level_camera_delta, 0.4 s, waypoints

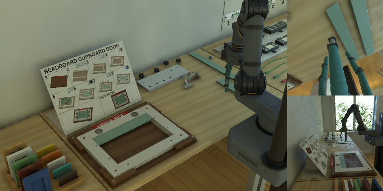R 424 1059 1577, -1 100 0, 64 1 77, 83. Base. Camera 1906, 0 58 82, 100 0 0

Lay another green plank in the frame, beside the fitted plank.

R563516534501525500500 B500499500
